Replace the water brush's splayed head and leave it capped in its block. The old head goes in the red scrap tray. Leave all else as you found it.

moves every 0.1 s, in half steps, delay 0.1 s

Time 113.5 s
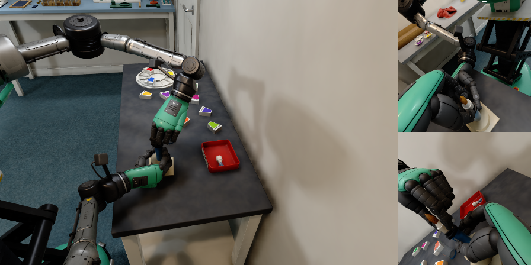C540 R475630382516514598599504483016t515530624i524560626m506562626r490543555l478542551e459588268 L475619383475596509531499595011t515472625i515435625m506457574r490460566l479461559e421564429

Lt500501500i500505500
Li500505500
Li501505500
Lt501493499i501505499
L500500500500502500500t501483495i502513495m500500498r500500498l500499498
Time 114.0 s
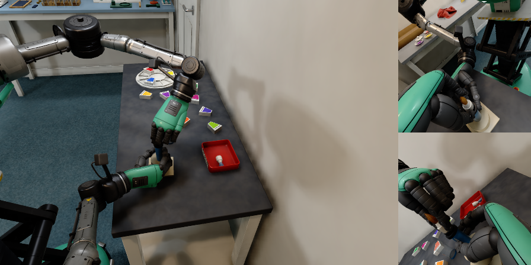C540 R475630382516513598599504483016t515530624i524560626m506562626r490543555l478542551e459588268 L475619383475596509531499595009t515473625i516441626m506457574r490460566l479461559e421564429

L500500500499516502500t502478493i503517492m500500497r500500497l501500497
L500498500499534502500i503518492m500500497r500500497l501500497
L499498497502546501500t502479493i503519492m500500497r500500497l501499497
L499498497502552501500t502483495i503516494m500500497r500500497l500500498
L498498496501550503500t500488497i502511496m500500497r500500497l500500498
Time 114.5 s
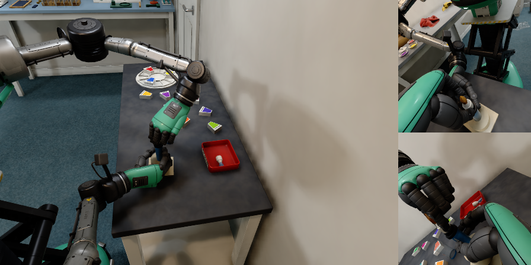C540 R475630382516513598599504483016t515530624i524560626m506562626r490543555l478542551e459588268 L475619383477596515554500584005t516469624i516442625m506456570r490460562l479460555e425565425

L497498498501544503500t498486496i502513495m500500497r500500497l500500498e522492469
L498498499502526501500t497483495i503516494m500500497l500499498
Lt497481494i503518493m500500497r500499498l500499498
Lt497478492i504521491m500500497
Lt497476491i505523490m500500497r500499499l500499499
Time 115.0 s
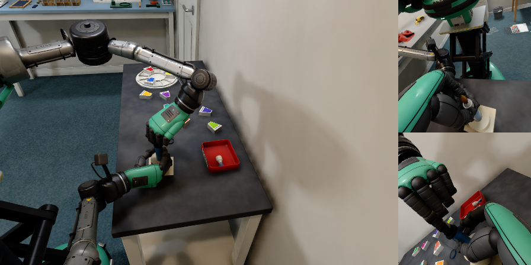C540 R475630382516513598598504483016t515530625i524560626m506562626r490543555l478542551e459588269 L474619383480596521573500568005t519468625i516442625m507456565r490459558l479460552e429564418

Lt497474489i505526488m500499498r499499499
Ll500499499
L500496500500502500500r500499499
Lt496475490r500499499
L498496499
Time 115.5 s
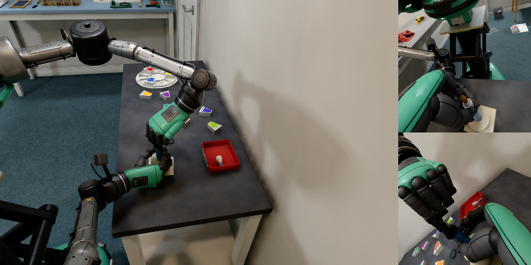C540 R475630382516513598598504483016t515530625i524560626m506562626r490543555l478542551e459588269 L474619383480596521573500568004t519468624i516442625m507455563r490458556l478458551e429564418

hold
hold
L500496500
L500496500500506500500
L498496499500516500500
L498496499500524500500
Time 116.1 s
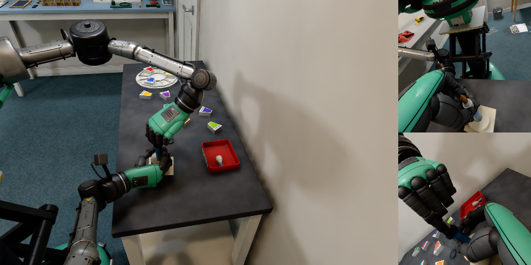C540 R475630382516513598598504483016t515530625i524560626m506561626r490543555l478542551e459588269 L474619383481596521574500567005t518468624i516442625m507455563r490458556l478458551e429564418

L498496499502528501500t495475490r500499500
L498496499502522501500
Rt501529489i498485494m499492497
hold
hold
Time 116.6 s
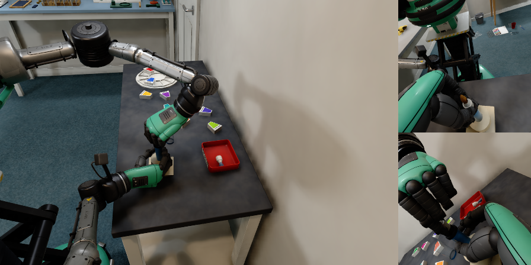C540 R475630382516513598598504483016t515529625i524559625m506561626r490543555l478542551e459588269 L474619383484596525585500553005t518468624i516442625m507455563r490457556l478458551e431564416

L500496500500518500500t496487496i502514495e505486489
L498496499500534500500t500501500i500501500e511474478
L498496496502542501500i500499500e510464473
L497498498502542501500t499501500i500499500e510464473
L498498499502534501500t499501499i500499499e507470476
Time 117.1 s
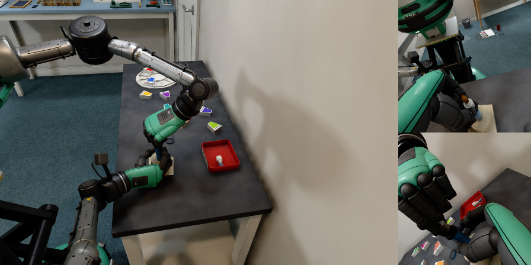C540 R475630382516514598598504483016t515529625i525559625m505561626r490543555l478542551e459588269 L474618383489596527593500537008t520470625i515440626m507455563r490457556l478458551e432560412

L500498500500524500500t499502499i500498499
L500500500500512500500t498507500i500491500m500502503r500502503l500501503
Lt497510501i499485500m500502505r500503504
Lt497508500i499490500m500501507r500503504l501502506
Lt498504500i500496500m500500506r500501505l500501504
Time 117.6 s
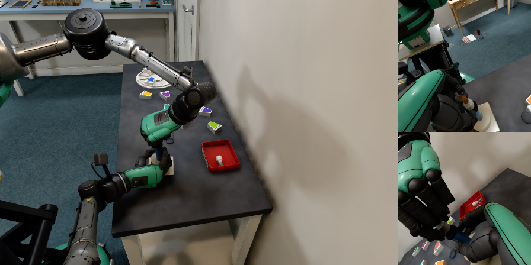C540 R475630382516513598598504483016t515529625i525559625m505561626r490543555l478542551e459588269 L474618383494595529598501519019t517477624i515429625m507457566r490459559l478459553e433556409

Lm499499505r500500504l500500503
Lm499499504r500499503l500500502
Lr500500502
L499502502m500500501r500500502l501500501
Ll501500501
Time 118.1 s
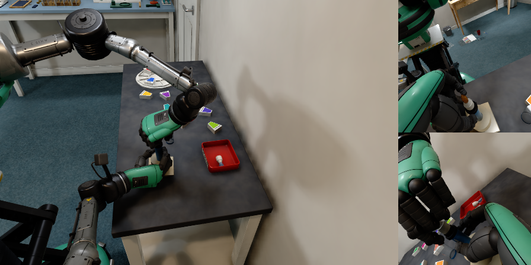C540 R475630382516513598599504483016t515529625i525559625m505561626r490543555l478542551e459588268 L474618383494595529598501519025t515481624i515425625m506456574r490460565l478460558e433556409

hold
hold
Lt500502500i500498500
L500500500500494500500
L502500501500480500500e499498502
L503500499498460499500
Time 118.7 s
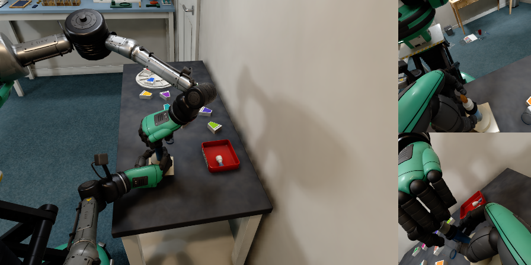C540 R475630382516513598599504483016t515530625i525559625m505561626r490543555l478542551e459588268 L474619383493595529598501522028t515482624i515424625m506456574r490460566l479460559e433556410

L504498500499430497500
L505500503499402497500e472506549
L503500507498388496500
L503500507498384496500
L501500506498384496500
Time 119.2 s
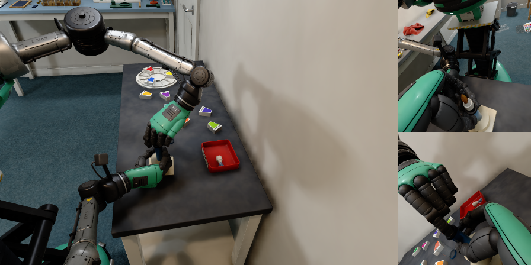C540 R475630382516513598599504483016t515530625i525559625m505561626r490543555l478542551e459588268 L474619383477596517556499583028t515483624i515423625m506456574r490460566l479460559e428557419

L501498506498382496500
L501492506496382495500
L499486506497382493500e384488579
Re500502500 L497472505499386494500e385482561
L496456502498392496500e393480545
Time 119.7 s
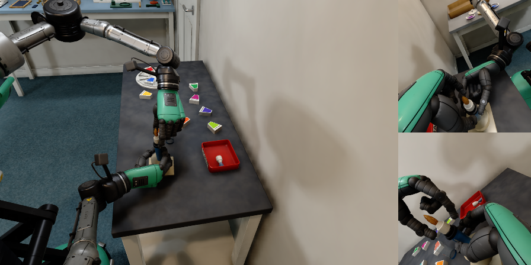C540 R475630382516513598599504483016t515530625i525559625m505561626r490543555l478542551e459588268 L475617384477597490457500590028t515483624i515423625m506456574r490460566l479460559e405557441

L496452500498402496500e406480531
L496456500498414496500e427484519
Rt503529488m500491496 L497462498498422496500e448496513
L497474498497432498500e467506508
L500484500499444497500e481514507
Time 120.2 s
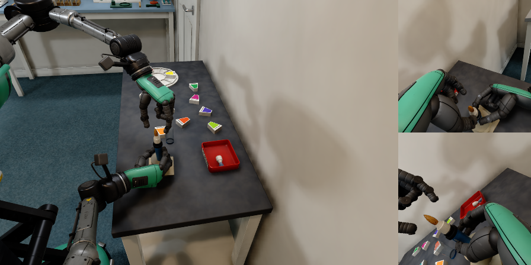C540 R475630382516513598599504483016t515530624i525560625m505562626r490543555l478542551e459588268 L474606383496597476405504532028t515483624i515423625m506456574r490460566l479460559e383554448

L501494503500466500500
Rt503527489i496484494 L501498503500486500500
hold
hold
hold
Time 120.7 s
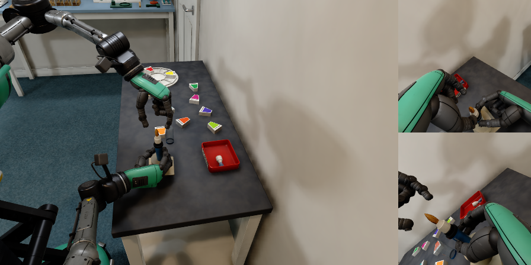C540 R475630382516513598599504483016t515531624i524561626m505562626r490543555l478542551e459588268 L474605383501597475401505513028t515483624i515423625m506456574r490460566l479460559e380556449

hold
hold
Lt500503501i500496501m500500504
Lt499511501i502487501m499496520
Lt500521500i504479500m499479540
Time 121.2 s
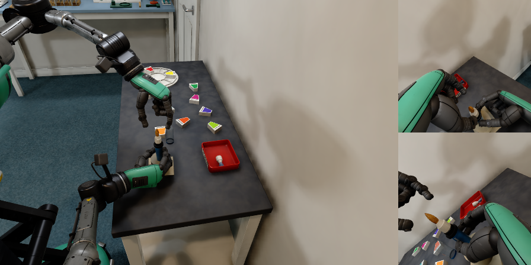C540 R475630382516513598599504483016t515531624i524561626m505562626r490543555l478542551e459588268 L474605383501597475401504513032t515485625i515420626m506457577r490460566l479460559e380555449

Lt500524498i507478498m499447544
Lt500518497i505487498m501448527
Lt500509498i504493499m501462508
Lm501483500
hold
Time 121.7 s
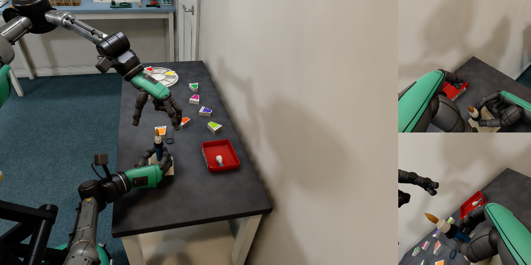C540 R475630382516513598599504483016t515531624i524561626m505562626r490543555l478542551e459588268 L474605383501597475401504513096t515512623i523394624m506398626r490460566l479460559e381555449

hold
L497498517494488501500t500498501i500502501m500502500
L493500538487472502500t500493501i500508500m500508500
L486516569477450500500t500488501i500511500m500512500
L481534596469432497500t500487501i500510500m500512500
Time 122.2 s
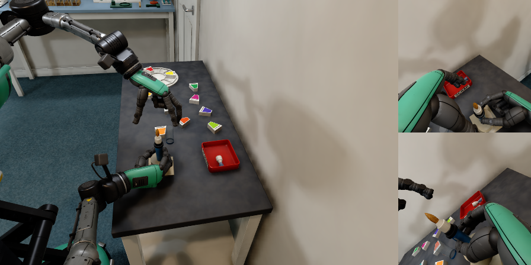C540 R475630382516513598599504483016t515531624i524561626m505562626r490543555l478542551e459588268 L474605388504595470400504499092t515509624i523403626m506400625r490460566l479460559e377558450

Rt502526490i497482493m500489495 L478550613465420492500i500504500m500505500
L477560617465416488500i500504500m500505500
L481566608470422484500t500500499i500499500m501500500e415550485
L486566592475434483500t500498500i500505500m500506500r500500499e438526486
L496556561485456486500t500500499i500502500m500502500r500500501e474504493
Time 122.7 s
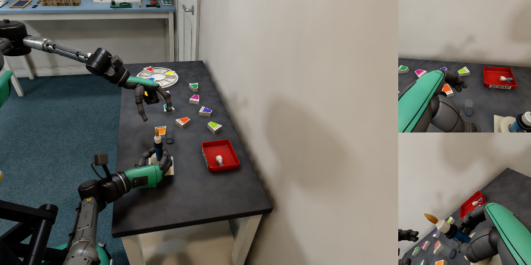C540 R475630382516514598599504483016t515531624i525561626m506562626r490543555l478542551e459588268 L470619415539581457424503435073t515497625i523409626m506409625r490460566l479460559e353576450

L503544533493476493500t500497500i500501500m500502500r499500500e502494501
L507524511t501485500i500506500m500507499r500499498l500500498
Lt500499500i500499500m501500500r500499500l500501501
L500498500m500498500r500500501
Ll500500501
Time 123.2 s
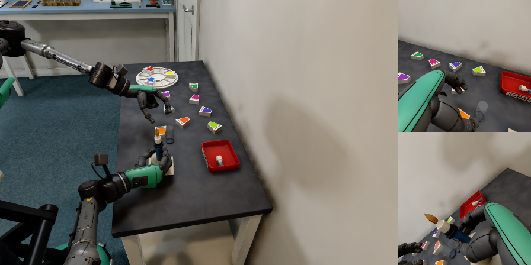C540 R475630382516514598599504483016t515531624i525561626m506562626r490543555l478542551e459588268 L471626422550577460435502424061t515490625i523414626m507414625r490459565l479461559e350576449

L500502500t500498500i500503500m500504500
L508514495t500495500
L518528490500498500500i500504500m500505500
L529544480t500496500i500504500m500505500
L537554474t500496500i500504500m500505500
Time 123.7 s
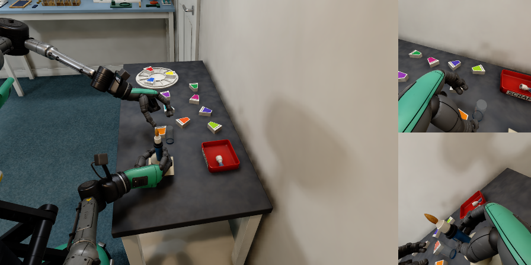C540 R475630382516514598599504483016t515531624i525561626m506562626r490543555l478542551e459588268 L473630421550577460436502424057t515489625i523416626m506417625r490460566l479461559e353575450

L535550474t500496500i500505500m500505500
L524536480t500496500i500504500m500505500
L512518488t500496500i500505500m500505500
L502506497501500498500t500496500i500505500m500505500
L500500500t500496500i500505500m500505500
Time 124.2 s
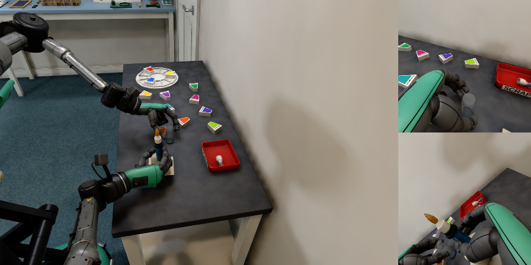C540 R475630382516514598599504483016t515531624i525561626m506562626r490543555l478542551e459588268 L479639416550577460435502424044t515483625i523423626m506426625r490460566l479461559e368572451

Lt500496500i500506500m500505500
Lt500496500i500506500m500505500
Lt500495500i500506500m500505500
Lt500495500i500506500m500505500
Lt500495500i500506500m500505500
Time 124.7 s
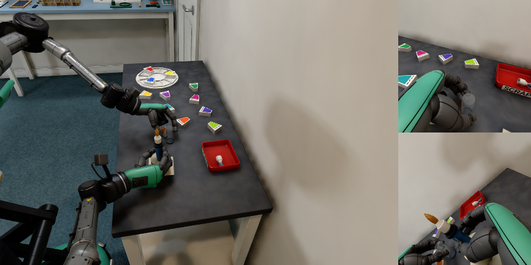C540 R475630382516514598599504483016t515531624i525561626m506562626r490543555l478542551e459588268 L479639416550577460435503424028t515477625i523432626m506434625r490460566l479461559e368572451

Lt499495500i500506500m500505500
Lt499499500i500506500m500501500
Lt500494499i500503499m500502499
Lt501486496i499505497m500505497r500500497l500500498
Lt502478493i499508496m499509496l501500497
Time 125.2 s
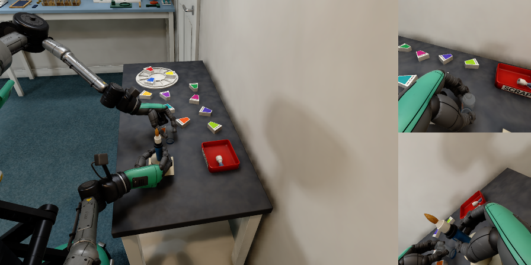C540 R475630382516514598599504483016t515531624i525561626m506562626r490543555l478542551e459588268 L479639416550577460435503424022t515475625i524438626m506437625r490460566l479461559e368572451

Lt502478493i499509497m499509496r500500497
Li499510497m499510496r500500497l501499497
Lr500500497
L500498500t502481494i498511497r500500497l500500498
L500486500m500510496r500499497l500500498
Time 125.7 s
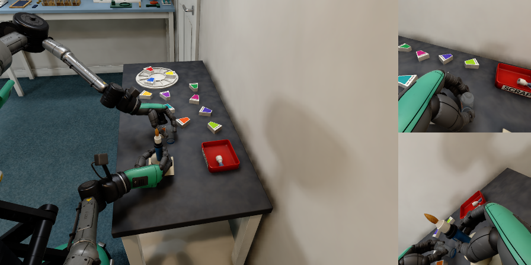C540 R475630382516514598599504483016t515531624i525561626m506562626r490543555l478542551e459588268 L479639416550577460435503424020t515472624i524438625m506437625r490460561l479460555e368572451

L499470497
L497452489500504500500r500499497l500499498
L496438479500508500500
L495420462502514501500
L495404447502518501500r500499499l500499499
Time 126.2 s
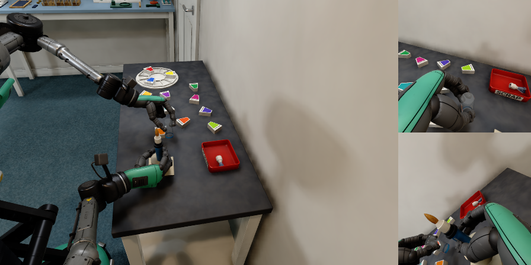C540 R475630382516514598599504483016t515531624i525561626m506562626r490543555l478542551e459588268 L478628413549577459433503426020t516472624i524438625m506437625r490459557l478459552e365572451

L491398438503520499500
L490398435501522498500
L491400431501524498500
L491404427500524500500
L489422425500524500500
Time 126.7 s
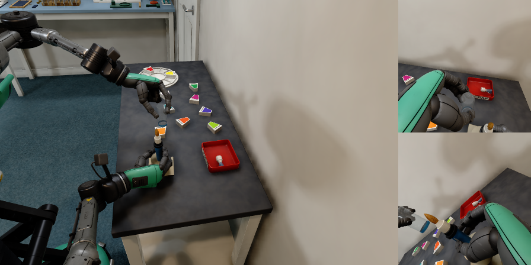C540 R475630382516514598599504483016t515531624i525561626m506562626r490543555l478542551e459588268 L476603396541577452420505440020t516472624i524438625m506437625r490458556l478458551e364569451

L489446430501522498500
L493486454
L498516480500504500500
L500522496
hold
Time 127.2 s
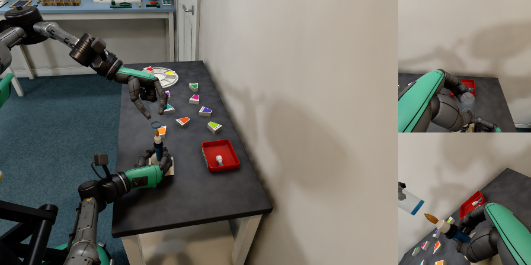C540 R475630382516514598599504483016t515531624i525561626m506562626r490543555l478542551e459588268 L474596384535578448414505450020t516472624i524438625m506437625r490458556l478458551e369566451

hold
hold
L499506502507500500500
L499514502512500500500
L499526502509500501500
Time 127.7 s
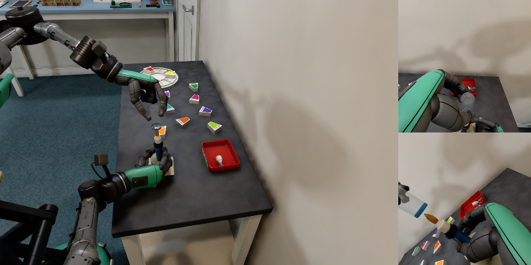C540 R475630382516514598599504483016t515531624i525561626m506562626r490543555l478542551e459588268 L474598384535579450414507450020t516472624i524438625m506437625r490458556l478458551e369566451

L502534501
L502542501
L502542501
L499536502
L500528500
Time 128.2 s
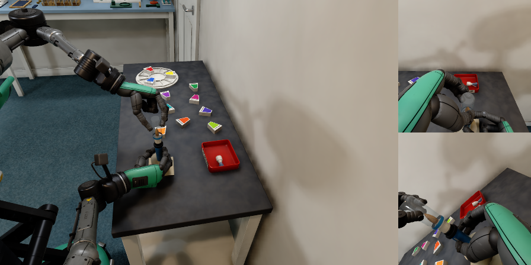C540 R475630382516514598599504483016t515531624i525561626m506562626r490543555l478542551e459588268 L474607384535580452413508450020t516472624i524438625m506437625r490458556l478458551e371567451

L500522500
L500520500
L500518500
Rt503526490 L502516501
L502510501
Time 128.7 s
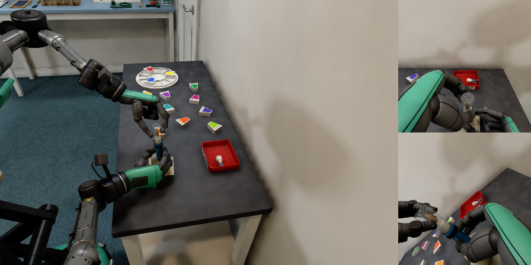C540 R475630382516514598599504483016t515531624i525561626m506562626r490543555l478542551e459588268 L474613384535580452413508450020t516472624i524438625m506437625r490458556l478458551e371568451

hold
hold
hold
hold
hold
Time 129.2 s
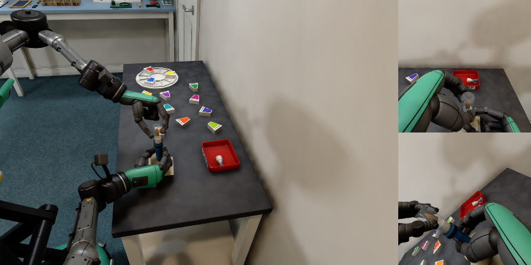C540 R475630382516514598599504483016t515531624i525561626m506562626r490543555l478542551e459588268 L474613384535580452414508450020t517472624i524438625m506438625r490458556l478458551e371568451

hold
Lt499480494i498512496m500509497r499499499
hold
hold
hold
hold
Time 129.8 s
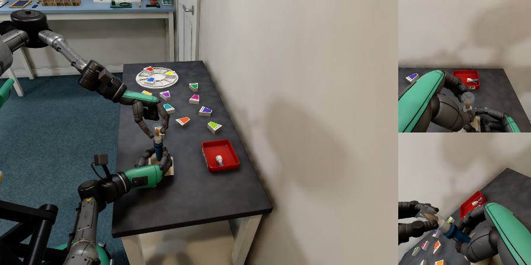C540 R475630382516514598599504483016t515531624i525561626m506562626r490543555l478542551e459588268 L474613384535580452414508450020t517472624i524438625m506438625r490457556l478458551e371568451

L498502499502498501500t499487497i498508498m500506498
L498498499t500497500i500502500m500501500
L500498500500498500500t500501500i500499500m500499500
L501498498502498501500t500501500i500499500m500499500
L499488497509500505500t500501499i500498499m500498499
L500474496517500510500t500502500i500498500m500498500
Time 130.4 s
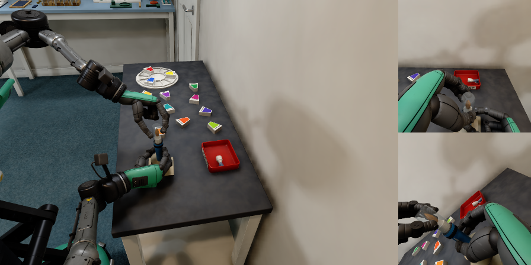C540 R475630382516514598599504483016t515531624i525561626m506562626r490543555l478542551e459588268 L474613385536581453414508449024t517475625i524436626m507436625r490457556l478458551e372568451

L501458494529500518500t500506500i500492500m500492500r500501502l500501501
L504450493535502524500t499510500i500488500m500488500r501503503l500500503
L516456501526502518500t499507500i499490500r500502506l500501503e552456485
L528470512514500508500r500501504l501502506e533470488
L531484519e516482493
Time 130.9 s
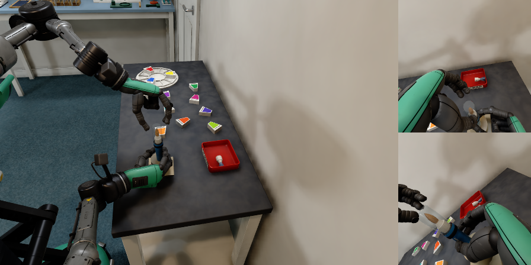C540 R475630382516514598599504483016t515531624i525561626m506562626r490543555l478542551e459588268 L475604384523593472413507451044t516483624i524424626m507424625r490460559l478459554e383560449

L526496516t499500500r500500502e511498497
L518496509r500500502l500500502e506500499
L505500503r500500502
Lr500500502
Lr500500502
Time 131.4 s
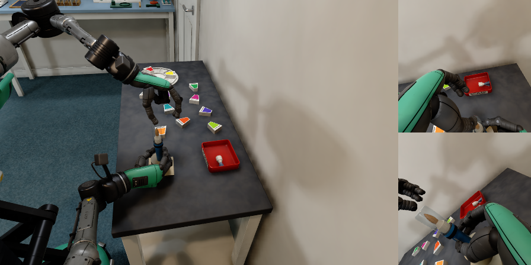C540 R475630382516514598599504483016t515531624i525561626m506562626r490543555l478542551e459588268 L480602388522594474413507451046t515484624i523423626m507423625r490460564l478461559e386558448

Rt503525490m500488494 L500500500r500500502l501500500
L502508501499500502500
L502514501498502503500
L500520500
L500524500
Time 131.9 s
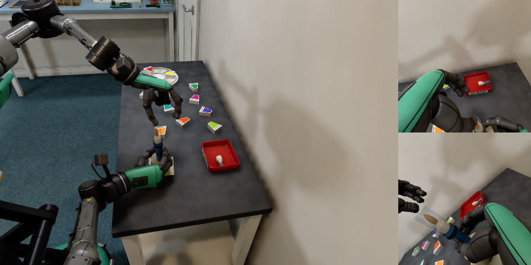C540 R475630382516514598599504483016t515530624i525560626m507562626r490543555l478542551e459588268 L480603388521594473413506452046t515484624i523423626m507423625r490460566l479461559e386559448

L500532500
L500536500t496501500
L499536502t493502500
Lt491503501
Lt489504501
